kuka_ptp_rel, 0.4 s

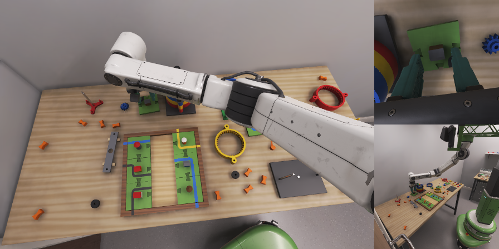R joints -161 -48 109 71 44 -90 63, 906 106 56, 0 0 -100, 31 95 0, 42. Torso joints 546. Base. Head -30 65. Camera 495 165 645, 37 -21 -91, -50 -87 0

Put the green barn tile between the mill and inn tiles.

PTP_REL {A1 -2.01, A2 0.38, A3 -1.09, A4 -6.14, A5 0.31, A6 5.14, A7 -1.50}
GRIP(15.7)
